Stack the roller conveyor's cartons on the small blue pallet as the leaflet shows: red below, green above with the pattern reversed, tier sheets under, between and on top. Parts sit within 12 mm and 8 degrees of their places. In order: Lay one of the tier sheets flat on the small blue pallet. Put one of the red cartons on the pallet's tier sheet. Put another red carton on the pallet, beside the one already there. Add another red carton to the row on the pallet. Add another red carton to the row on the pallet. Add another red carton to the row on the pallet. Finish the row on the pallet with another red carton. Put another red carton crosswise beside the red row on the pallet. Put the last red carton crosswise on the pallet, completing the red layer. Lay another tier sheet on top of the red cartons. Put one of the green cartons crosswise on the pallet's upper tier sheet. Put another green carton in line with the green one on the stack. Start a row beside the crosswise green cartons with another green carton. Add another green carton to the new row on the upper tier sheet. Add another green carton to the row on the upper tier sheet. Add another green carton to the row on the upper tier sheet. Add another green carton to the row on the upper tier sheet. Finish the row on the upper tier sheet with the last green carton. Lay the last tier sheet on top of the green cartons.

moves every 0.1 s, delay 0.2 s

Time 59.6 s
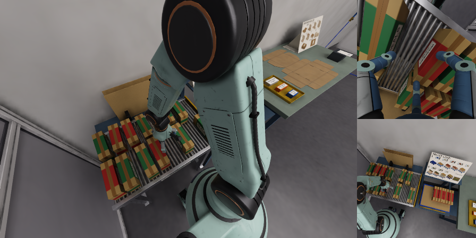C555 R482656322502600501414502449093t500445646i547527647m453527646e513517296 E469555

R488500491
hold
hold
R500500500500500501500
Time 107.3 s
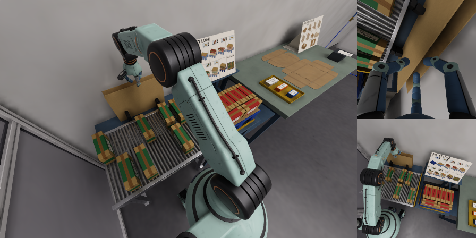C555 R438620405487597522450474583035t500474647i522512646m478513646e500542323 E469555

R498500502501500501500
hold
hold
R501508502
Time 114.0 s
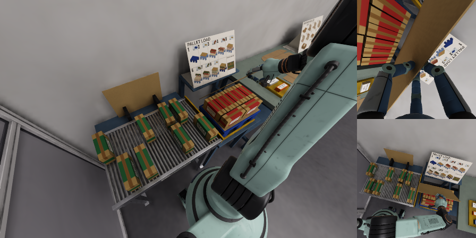C555 R600603394460565564466424556000t500489645i505502646m495502646e569516301 E469555

R530545495515500508500
R529544494514500508500
R526540495512501507500
R519530496510501506500
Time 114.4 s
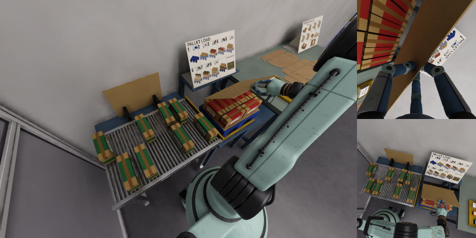C555 R614622393453545576477410538000t500489645i505502646m495502646e590530309 E469555

R512519498507500504500
R506509499
hold
hold
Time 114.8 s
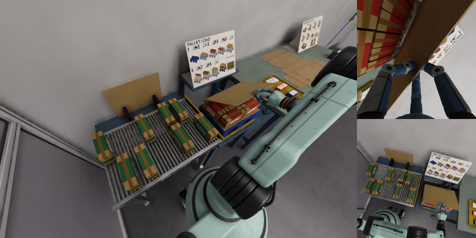C555 R621633391450531581484405526000t500489645i505502646m495502646e604545313 E469555

hold
R500508499499500500500
R501517498498500499500
R502526498497501498500
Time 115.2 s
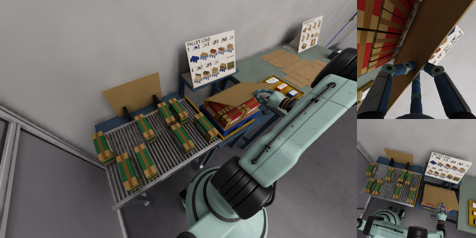C555 R621633391451531581484405527000t500489645i505502646m495502646e605546313 E469555

R502531497496501498500
R502534496496500498500
R502534496496500497500
R502532497496500497500t500522486
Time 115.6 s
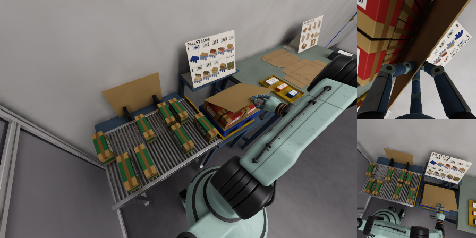C555 R622645390452536580482407531000t500488645i505501646m495501646e608551315 E469555

R502530497496501498500
R501524498497501499500
R501517500498500499500
R500513500
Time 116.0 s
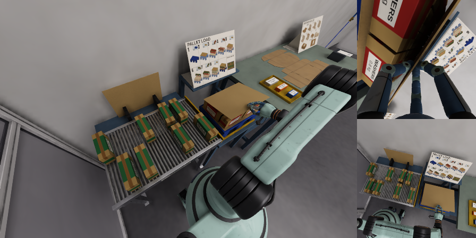C555 R623658389453541578480409535000t500487646i505501646m495501646e611559317 E469555

R500511500
R500506500
R500502500
hold
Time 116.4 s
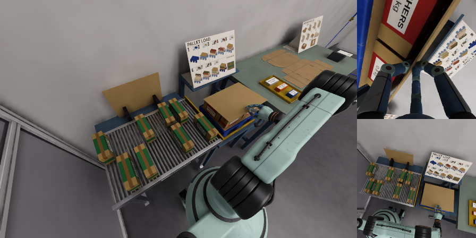C555 R623664388453542578479409536000t500485647i505501646m495501646e613563318 E469555

hold
R498494503495500497500t500522486i473486477m527486477
R497489506491500494500t500514493i486493489m514493489
R496489506487500491500t500493499i511508499m489508499
R496491505484500490500t500497500i509507501m491507501
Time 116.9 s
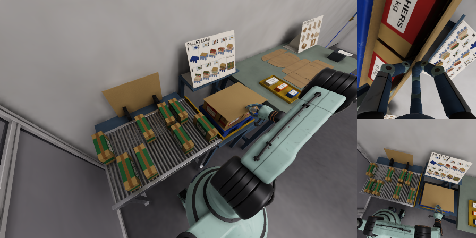C555 R622663389454546576477411539001t500485647i505501646m495501646e612562319 E469555

R497494505482500490500t500486500i518511502m482511502
R497496505482500489500t500494501i509505502m491505502
R498498505482500489500t500486500i515509501m485509501
R498500503482500489500t500498500i505503500m495503500
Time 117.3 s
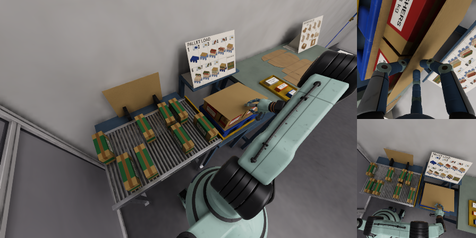C555 R621660391462568563465427559026t500476647i517510647m483510647e603550320 E469555

R499503502483500490500t500487500i513508500m486508500
R500503502485500491500t500479500i520511500m480512500
R500501500488500492500t500475500i523513500m477513500
R501498499490500493500t500483499
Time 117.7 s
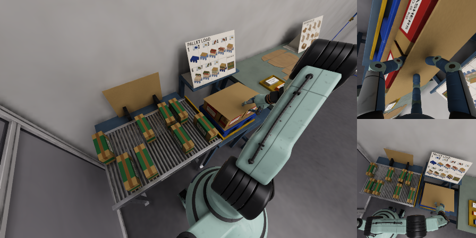C555 R621661391474586543456450574052t500465647i529517647m471517647e594545323 E469555

R501498499494500496500i509505499m491505499
hold
hold
R490496500500497499500
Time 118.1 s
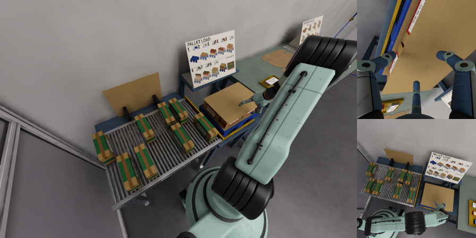C555 R622661391481593532452462579096t500444647i548528647m452528647e590543325 E469555

R477490500500492498500
R460484499501486496500
R447481499502480494500
R439484500502476492500
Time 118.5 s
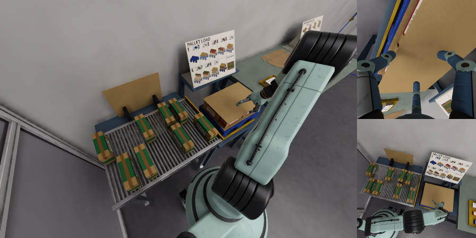C555 R615658391481593531445463575098t500443646i549528647m451529647e587541325 E469555

R437491500502474492500
R437496500502473492500
R438499500502473492500
R435500500502472492500
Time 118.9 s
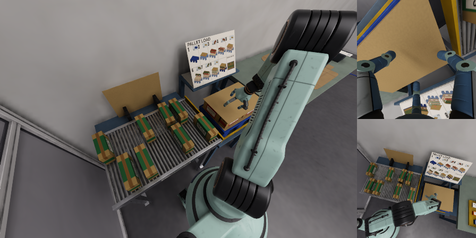C555 R589653391481594527418470549098t500443646i549528647m451529647e571531323 E469555

R434500499502473492500
R435500499502475493500
R433500499502476493500
R434501500502479494500
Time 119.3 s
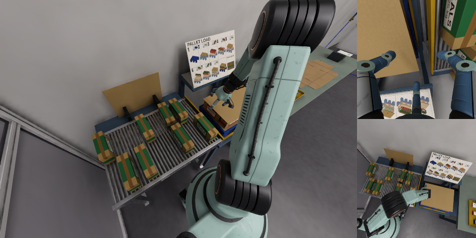C555 R560653390483596523402480510098t500443646i549528647m451529647e556526322 E469555

R433501500502480495500
R434501499501481495500
R434501499501482495500
R434502499502483495500
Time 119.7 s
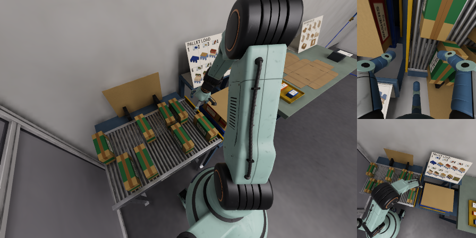C555 R532653390486597521403490478098t500443646i549528647m451529647e542525322 E469555

R437501500502484496500
R451501500501487497500
R468501500501491498500
R485500500
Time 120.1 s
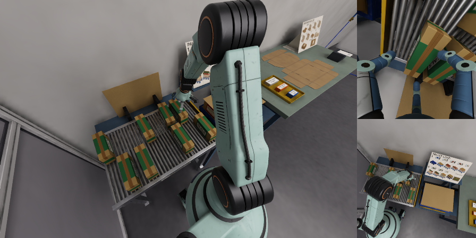C555 R504654390488597520411499455098t500443646i549528647m451529647e528527322 E469555

hold
hold
hold
R501507500
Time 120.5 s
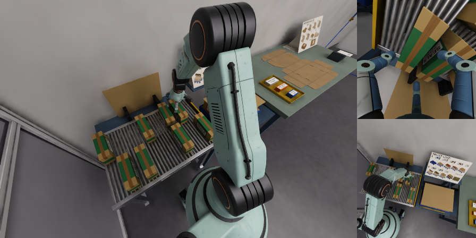C555 R498654390489597520414500450098t500443646i549528647m451529647e524528322 E469555

R501514499499499500500
R501519499
R501521500
R500521500
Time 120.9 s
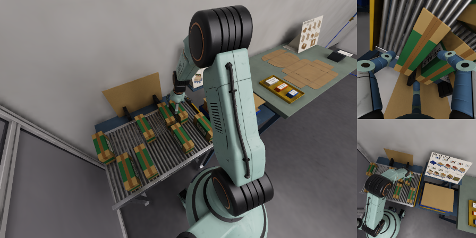C555 R499658390488598519414499449098t500443646i549528647m451529647e523530323 E469555

R500521500t500507500i495497500m505497500
R500519500t500513500i490494500m510494500
R500515500t500512500i490494500m510494500
R500508500t500505500i494497500m506497500
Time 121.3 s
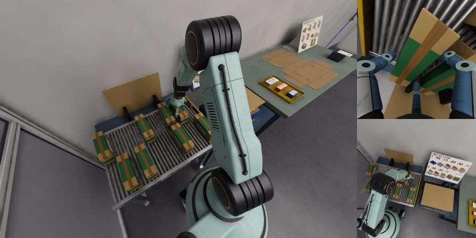C555 R499667390488598518414499449092t500447646i547527647m453527647e522535328 E469555

Rt500503499i495497499m505497499
Rt500513498i485490497m515490497
Rt500522496i475484493m525484493
Rt500522495i478485493m521485493
